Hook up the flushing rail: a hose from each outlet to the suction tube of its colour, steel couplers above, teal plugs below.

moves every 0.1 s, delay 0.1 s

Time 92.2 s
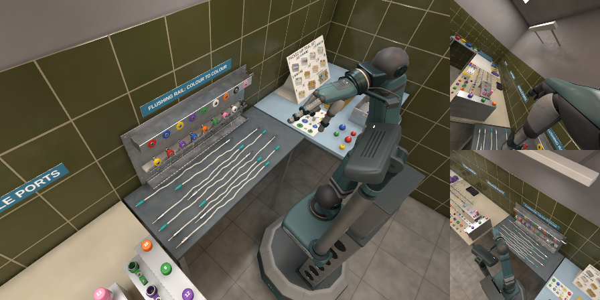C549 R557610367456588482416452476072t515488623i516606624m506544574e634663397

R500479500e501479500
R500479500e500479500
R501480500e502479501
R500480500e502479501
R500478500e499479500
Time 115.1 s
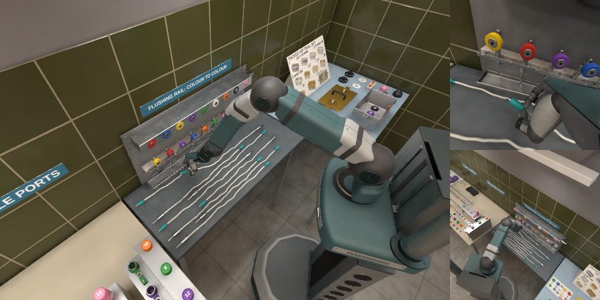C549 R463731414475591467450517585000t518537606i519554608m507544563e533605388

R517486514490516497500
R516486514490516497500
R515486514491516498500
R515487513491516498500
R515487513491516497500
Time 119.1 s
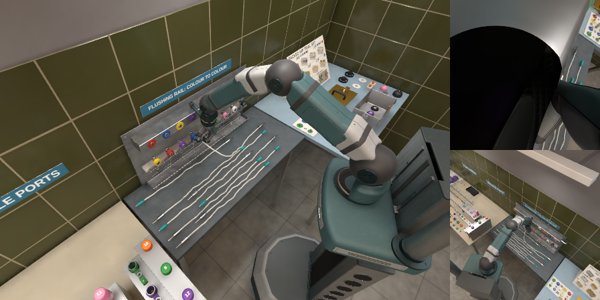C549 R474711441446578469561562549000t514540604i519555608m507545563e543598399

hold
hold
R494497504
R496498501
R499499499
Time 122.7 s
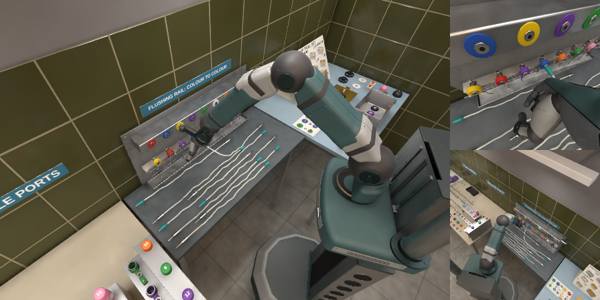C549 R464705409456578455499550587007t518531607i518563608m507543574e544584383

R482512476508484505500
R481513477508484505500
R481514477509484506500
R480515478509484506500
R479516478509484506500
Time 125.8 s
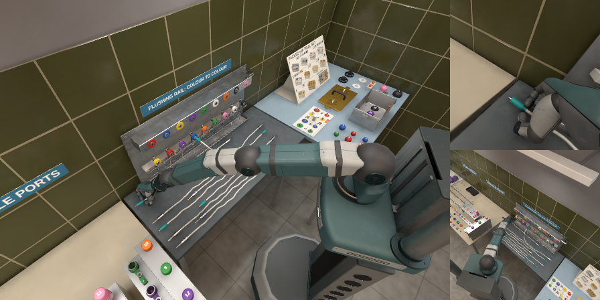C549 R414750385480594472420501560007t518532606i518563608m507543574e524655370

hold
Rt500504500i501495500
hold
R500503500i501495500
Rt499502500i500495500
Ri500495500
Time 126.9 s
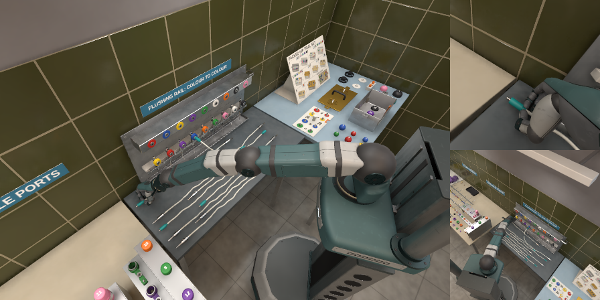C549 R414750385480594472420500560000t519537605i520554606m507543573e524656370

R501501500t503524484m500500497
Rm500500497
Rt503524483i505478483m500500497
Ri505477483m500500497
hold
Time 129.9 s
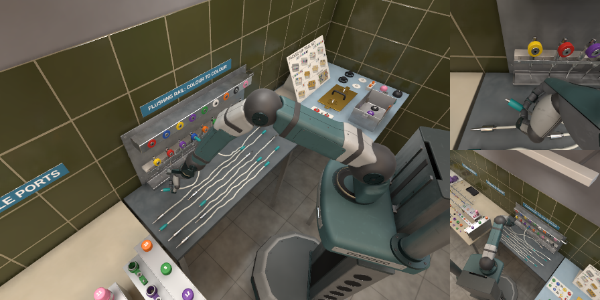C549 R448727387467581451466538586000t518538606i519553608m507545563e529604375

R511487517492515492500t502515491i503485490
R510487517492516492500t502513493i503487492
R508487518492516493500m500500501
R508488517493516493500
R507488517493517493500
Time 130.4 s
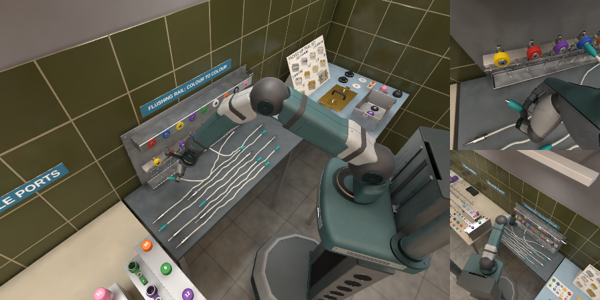C549 R454720396464578449498554584000t518537607i519553608m507546561e532599378

R506488517494517493500
R504488516494517494500
R504489515494517494500
R503491513495518495500
R502492512496518497500
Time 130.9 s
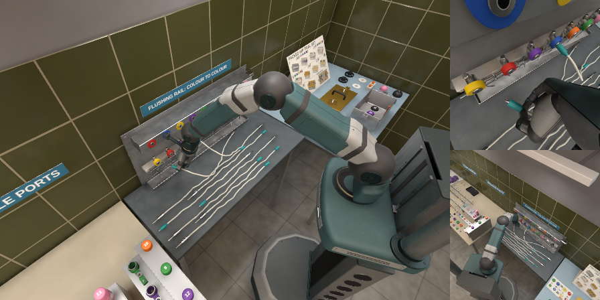C549 R456714404457577453530561573000t518537607i519553608m507546562e534597382

R501494510497519498500
R500495508497518499500
R497497507498513500500
R495499507499508501500
R496500504500504500500
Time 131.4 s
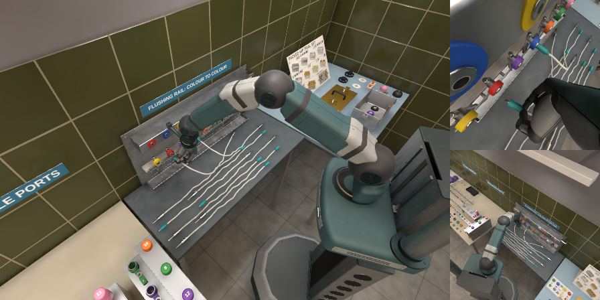C549 R456711409446576463552564557000t518537607i519553608m507546562e535597383

R498500502500502500500
hold
hold
hold
R499500501500503500500
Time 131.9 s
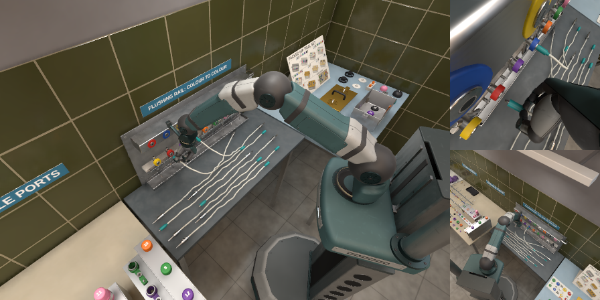C549 R455711411444576465554564554000t518537607i519553608m507546562e535598384

R498500502500506501500
R497500502500507501500
R497499502500506501500
R498499503
R498500503500501500500
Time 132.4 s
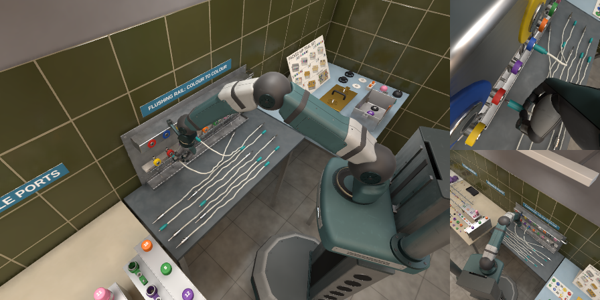C549 R453711412440574470558566549000t518537607i519553608m507546562e534599384

R497500503
R496500504500501500500
R494500506
R492498508t502515491i503486490m500499501
R490498511500501500500t503518489i504483488
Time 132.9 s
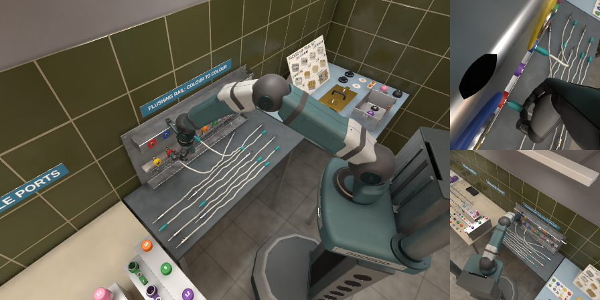C549 R452711414440575471558566548000t517537606i519554609m507546562e534600384

R488497512t504520487i505481486
R488497510t505522485i505479483
R491497508t505524482i506477480
Rt506526480i507475478
hold
R492498508
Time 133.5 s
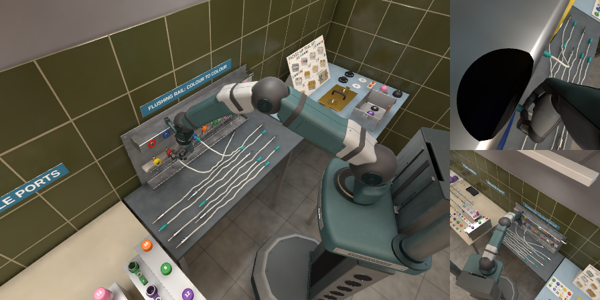C549 R451711415441575471559565547000t516538606i519554609m507545563e533603385

R494498505
R497499503
R500500500
R502500498500499501500
R502500498
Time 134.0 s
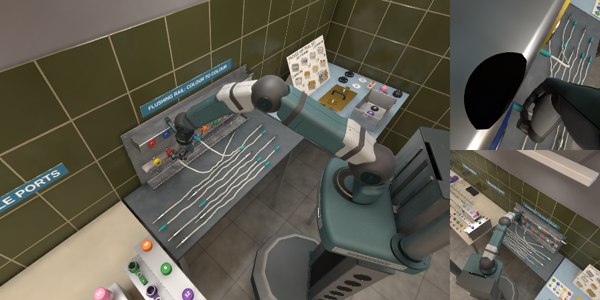C549 R451711415440575471559566547000t516538607i519554609m507545563e533601385

R502500498
R501500498
hold
R501499498i506475479
Rt504519486i504482485m500500502
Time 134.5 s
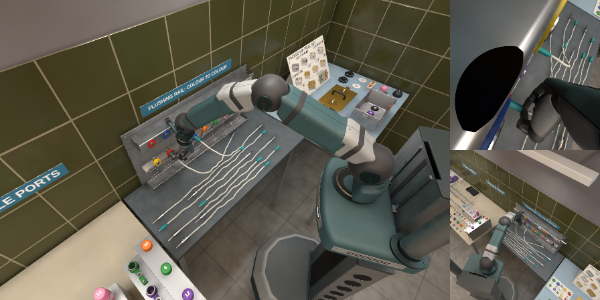C549 R451711414440574471558566548000t517538606i519553608m507545563e533601384

Rt502505497i501497495m500499506
Rt501494500i499508499m500497508
Rt501492501i499509500m499499509
R502500499t500492501i499508500m499500505
R501500501500500500500t500496500i499504500m500501503
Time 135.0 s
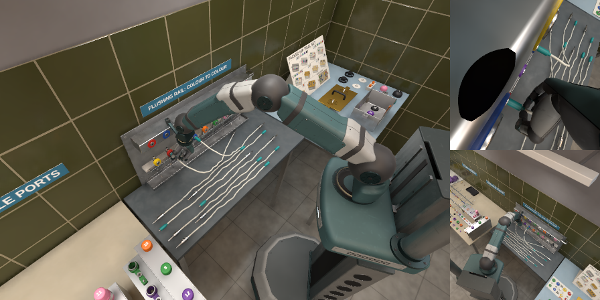C549 R451711414440574471558566548002t518534606i518560607m507542571e533601384

Rt500500499i500501500m500501501
R501499501i500499500
R506493502500501500500t500501500
R512487503
R516483503501498501500
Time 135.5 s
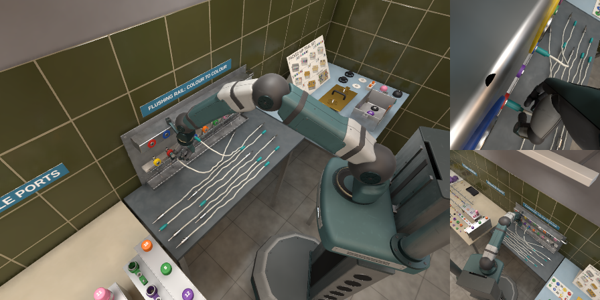C549 R452710414440574471559566548007t518531606i518563608m506544574e534599384

R516482501502494502500
R514484496504488503500
R510488492505484504500
R506492488506483505500
R504495486507482505500
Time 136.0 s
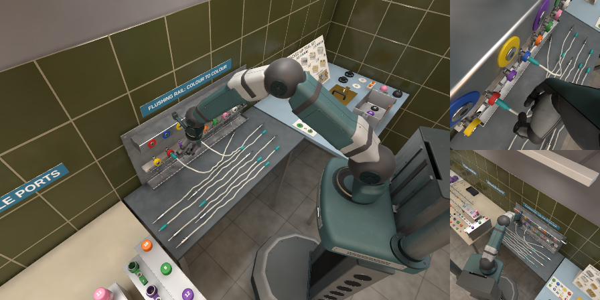C549 R460702413441573466547565559007t518531606i518563608m506544574e541588383

R502498485507482505500
R501500484507482504500
R499502483507483504500
R498503482507483504500
R498505481507483504500
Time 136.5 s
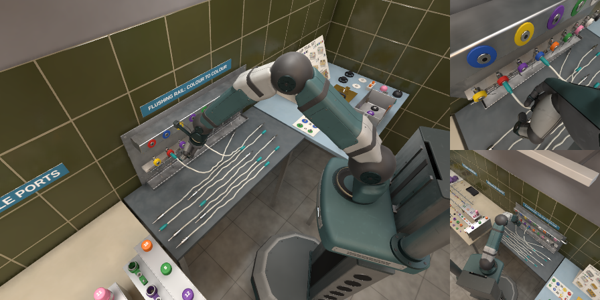C549 R461701405447573457519560578007t518531606i518563608m506544574e543583380

R497507480508483504500
R496508480508483504500
R495510480508483503500
R495512479508483503500
R494514479508483503500
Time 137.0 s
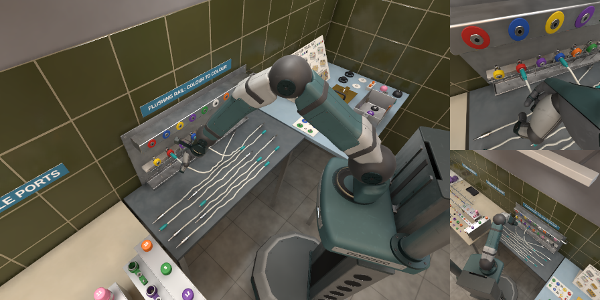C549 R460705395457577452489548587007t518531606i518563608m506544574e541584376

R493515478509483504500
R493516477509483504500
R493518477509483503500
R492520477509483503500
R491522477509484504500
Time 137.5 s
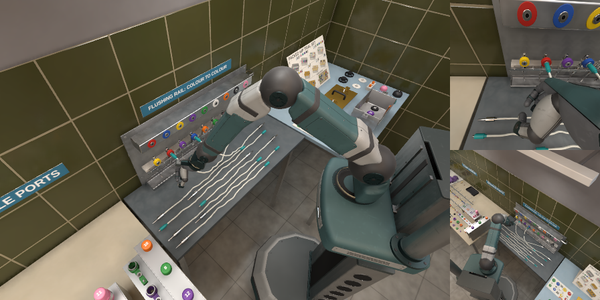C549 R457713383467582453459533585007t518531606i518563608m506544574e536589372

R491524477509484504500
R491526476509484504500
R490528476509484504500
R489530476510484504500
R489532476510484504500
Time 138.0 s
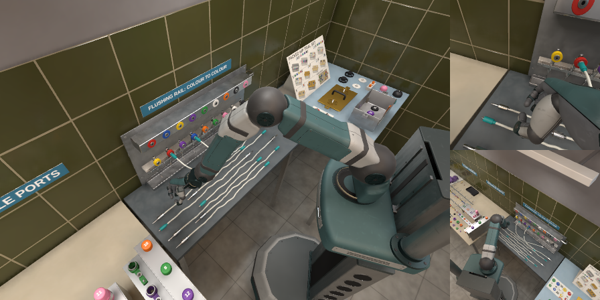C549 R452727371475588458433516572007t518531606i518563608m506544574e529600367

R489533476509485503500
R490533479508487503500
R494529486506491503500
R497524494
R494517494500498501500
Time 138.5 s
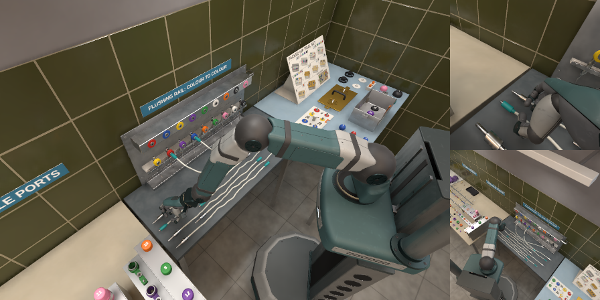C549 R447744361480592467416501555007t518531606i518563608m506544574e522617362

R490511490500498500500
R487504486500497500500
R488498487
R496489497
R506483507500501500500
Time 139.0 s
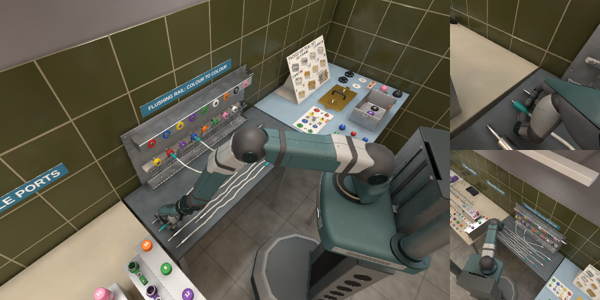C549 R442749356481592466414501551007t518531606i518563608m506544574e521624359

R511483514500503500500
R511488515500503500500
R507494510
hold
hold
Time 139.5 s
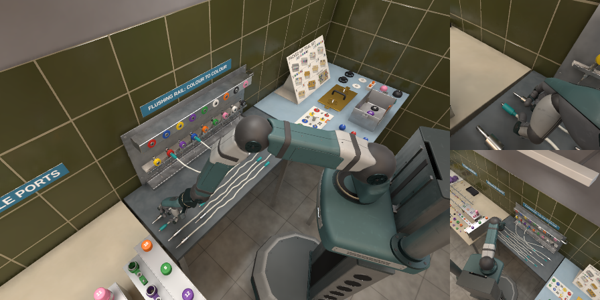C549 R446742361479592467416500554007t518531606i518563608m506544574e522616362

hold
R496505495500499500500
R493511490500498499500
R494515491500498499500
R497514495
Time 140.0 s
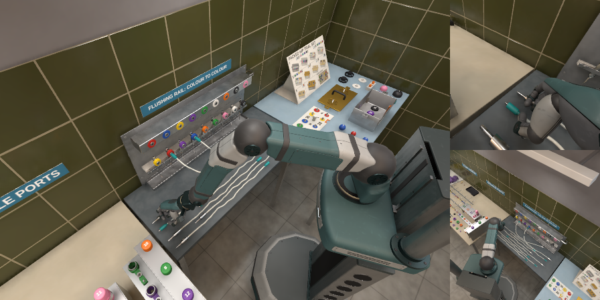C549 R444745358481592467415501552007t518531606i518563608m506544574e522618361

R500513499
R501511500
R501507500
hold
hold
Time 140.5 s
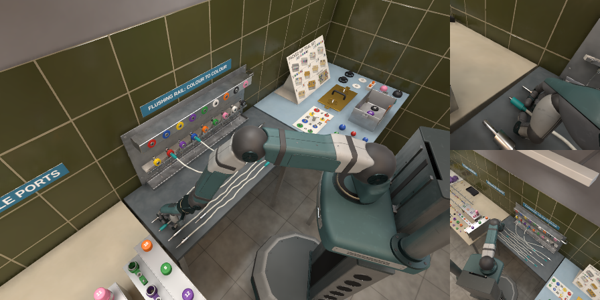C549 R444750358481592467415501552007t518532606i518563607m506544574e521624360

Ri500500501
hold
hold
R500502500t499504500i500495500
R500503500
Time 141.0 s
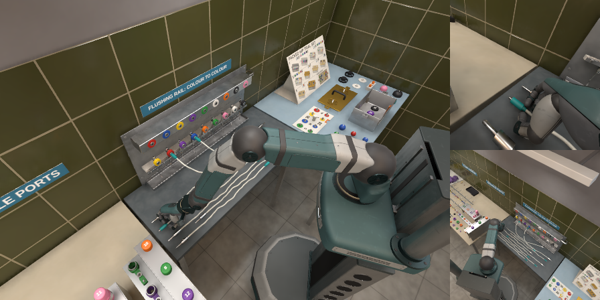C549 R444750358481592467415501552006t518532606i518562608m506544574e521624360

Rt500504500i500495500
Ri501496500
Ri501496500
Rt500501499i501497499
Rt501513492i502487492m500500498
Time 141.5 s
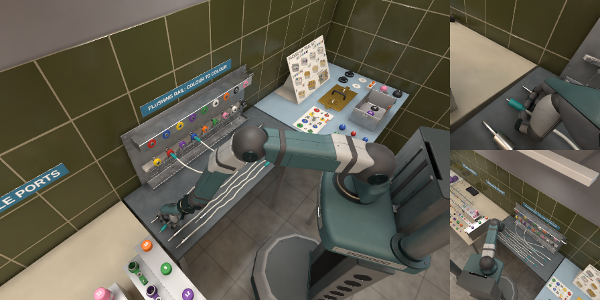C549 R444750358481592467415501552000t518536606i519556607m506544574e521624360

R501502499t502522485i504479485m500500497
R500497499t503524483i504478483m500500497
R500492500m500500497
R499484500t503522485i504480485m500500497
R500479500t502519488i503482488m500500497
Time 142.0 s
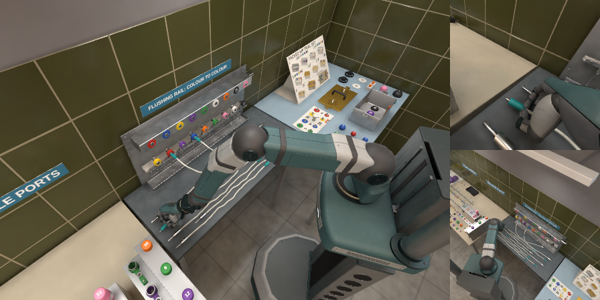C549 R444748358481592467415501552000t518538605i519554606m506544570e521623360

R500479500t502516491i503485491m500500497
R500483500t501512494i502488494m500500497
R500490500m500500497
Rm500500497
hold
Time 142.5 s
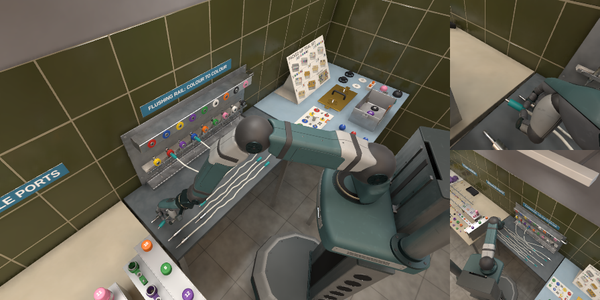C549 R444740358481592467415501552000t518537606i519554607m506544565e523615360

Rm500501498
R500499500
R501496503497503499500
R501493507494508498500
R503489511491512498500
R504487513490514497500
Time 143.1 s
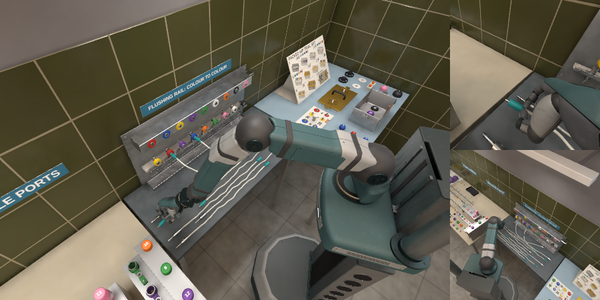C549 R444738359480591464418505557000t518537606i519554608m506545563e523614361

R504486514489515497500
R504487514489516496500
R504488514489516496500
R504487513490516497500
R505488513490516497500
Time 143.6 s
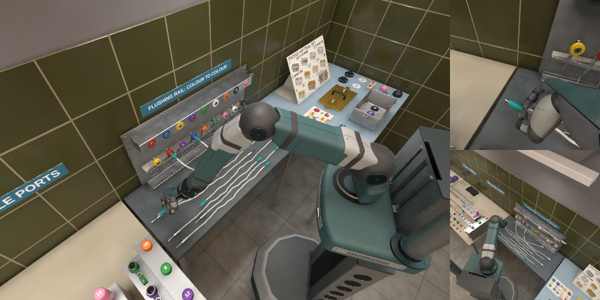C549 R446731365474584453437522575000t518537606i519554608m506545563e526607364

R505488513490516496500
R505489512490516496500
R504488512490516496500
R504489512491516496500
R504489513491517496500
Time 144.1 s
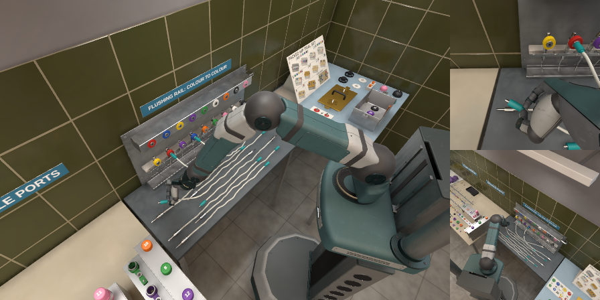C549 R448725371464577448463540584000t518537606i519554608m506545563e528601367

R504490513491517496500
R504490512491517496500
R504490512492517496500
R503490513492517495500
R502490514492517495500
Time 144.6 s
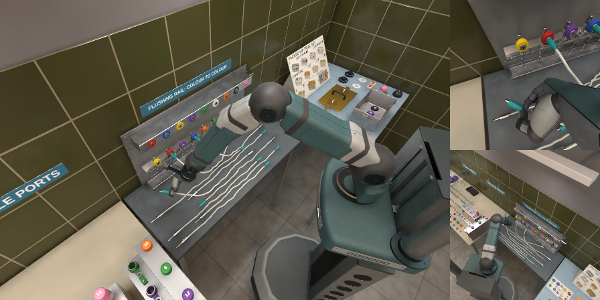C549 R450719378453571448493555583000t518537606i519554608m506545563e531596369

R502490514493517495500
R501491513493517495500
R500492514493517495500
R498492516494518495500
R497493517494518495500
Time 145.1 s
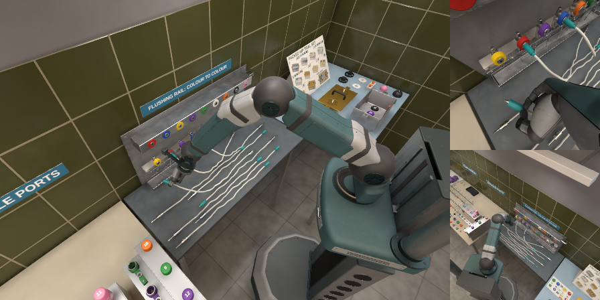C549 R450714385444569455523565572000t518537606i519554608m506545563e533594372

R493493519494518495500
R489495521495517495500
R486497521497513497500
R485498518498508498500
R490499510499504499500
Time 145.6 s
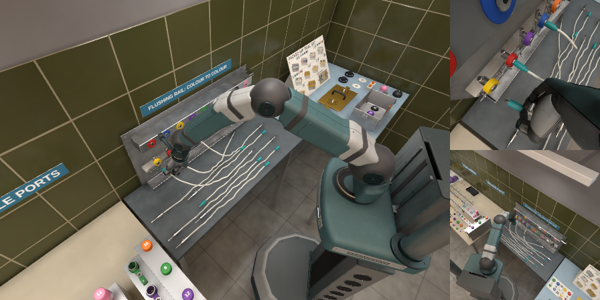C549 R445711395437570467548569554000t518537606i519554608m506545563e531598375

hold
hold
hold
hold
hold
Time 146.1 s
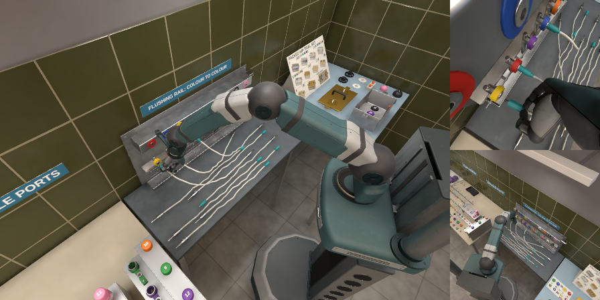C549 R443711398437571468551569552000t518537606i519554608m506545563e530601376

hold
R499500501500502500500
R497500503499505500500
R497500503499506500500
R497500502499505501500
R497500502
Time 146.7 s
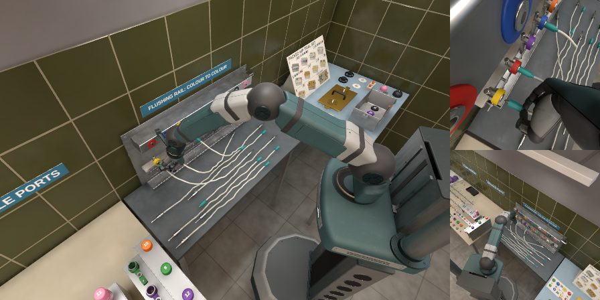C549 R441711399435570471554569548000t518537606i519554608m506545563e530602377

R497500503500501500500
R497500504
R496500504500501500500
R494499506
R492498509500501500500t502515491i503485491
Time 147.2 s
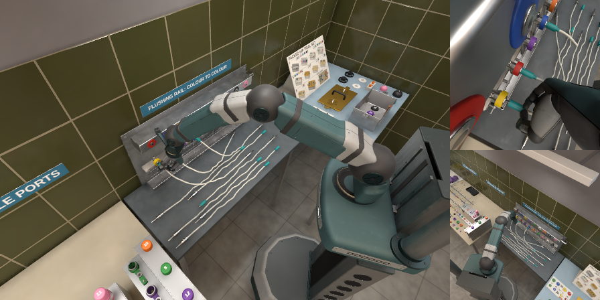C549 R440711400434570473554570547000t517537606i519554608m506545563e530604377

R490498511t503518489i504483488
R488497512500501501500t504520487i504481486
Rt505522485i505479484
R491497508t505524483i506477482
R491497509t505525481i506476480
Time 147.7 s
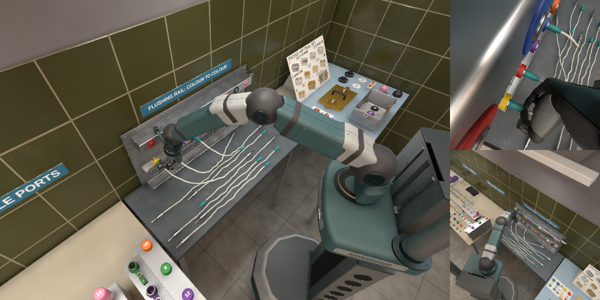C549 R439711402434570473555569546000t516538606i519554608m506545563e529606378

hold
R491498509
R494498506
R496499503
R498500500
R501500498500499500500
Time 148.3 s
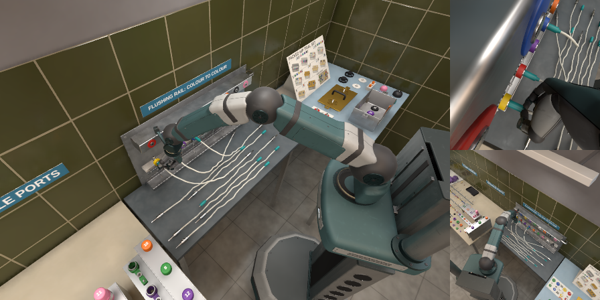C549 R439711402434570473555570546000t516538606i519554608m506545563e529605378

R501500498
R501500498
R501500498t505524482i506477482
R500500498t504521486i505479485m500501499
Ri505480485
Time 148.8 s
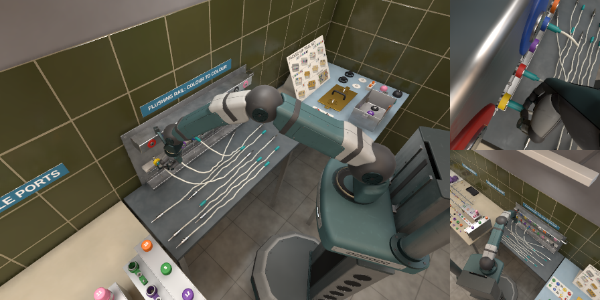C549 R439711402434570473555570546000t517539606i519554608m506545563e529605378

Rt503515490i503486490m500499502
Rt502503497i501498497m500499506
Rt501494502i499508500m500499510
R502499499t501492502i499509500m500501507
Rt500492502i498508500m500500503
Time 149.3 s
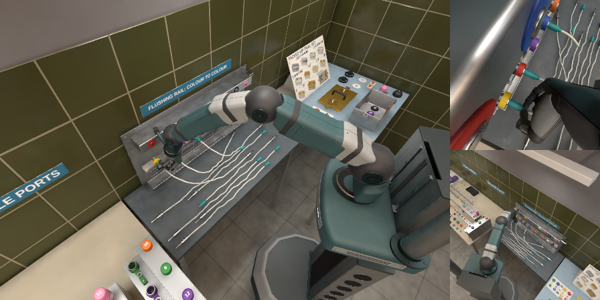C549 R439711401434570473555570546000t518537606i519557607m506544568e529605377

R501500502t500497499i499503500m500500502
Rt500500499
R501499500i500499500m500500502
R504492498
R507484495m500499501
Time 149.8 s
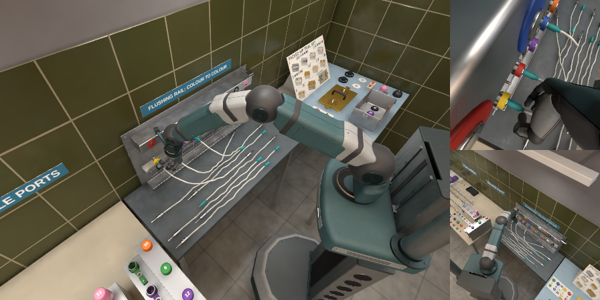C549 R439711401434570473555570546008t518531606i518564608m506544573e529604377

R511476491500499500500
R514472487500498500500
R513473486500498500500
R510478488
R506488493
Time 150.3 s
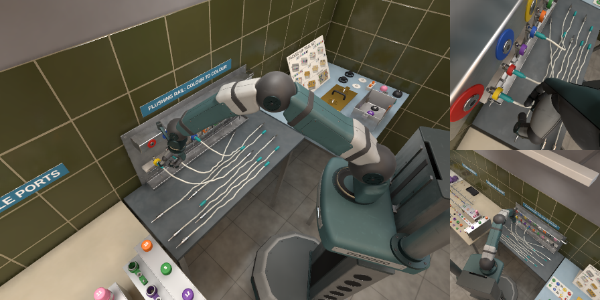C549 R445699396434570472553570547007t518531606i518563608m506543574e535592374

R502496497
hold
hold
Ri500500501
Rt500497504i499504506
Rt500486514i497517515
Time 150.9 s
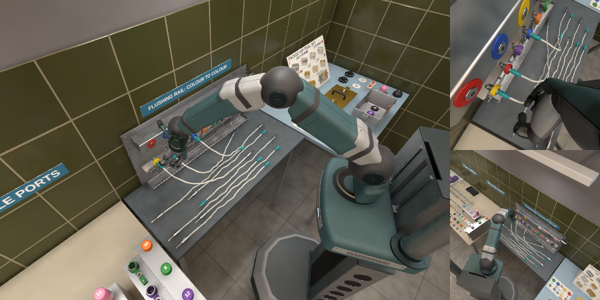C549 R446696394434570471554570547007t518531606i518563608m506543574e537589373

Rt501470518i497532516
Rt499466512i499535508
Rt499473502
Rt497485498i501509498
hold
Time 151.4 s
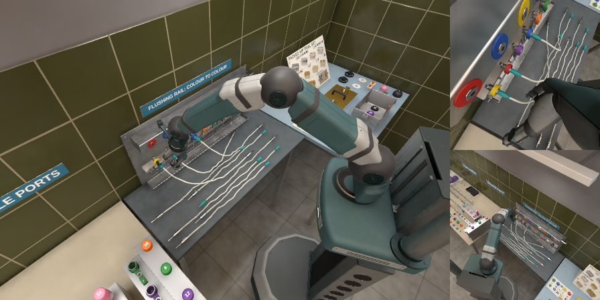C549 R446696394434570471554570547063t517495625i515603625m506543574e537589373

hold
hold
hold
R508499509502495500500t500505501i500493501
R518498520504490501500t500511501i500487501
R527498530505486501500t500515501
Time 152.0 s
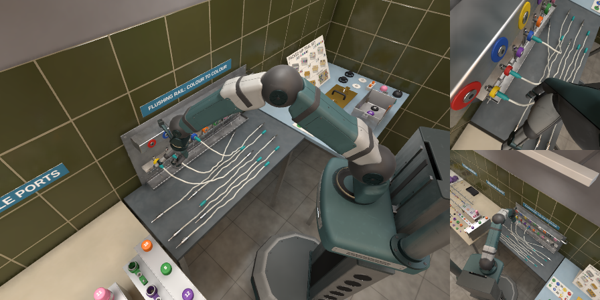C549 R448696397436570469551569551064t515491624i515598626m506543574e537588374

R532499535507484501500t500513500i500494499
R535500538508483501500t500512500i500493499
R536501539508483500500t500512500i500490500
R536502540508483500500t500512500i500489500
R535503539509483499500t500511500i500489500
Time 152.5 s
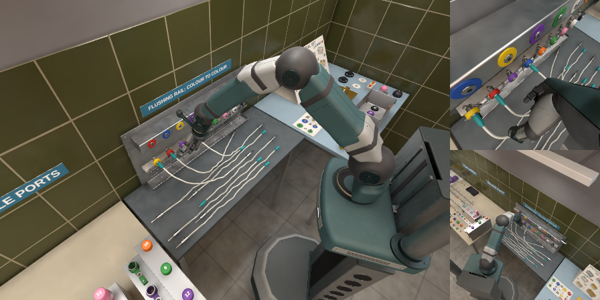C549 R466696415445574461532561572036t515512625i515582626m506543574e546581382

R535504539509483499500t500509500i500488500
R535505539510484499500t500509500i500487500
R536507539510484498500t500509500i500491500
R535508539510484497500t500509500i500493500
R535509538511484497500t501510497i502487496m500500499
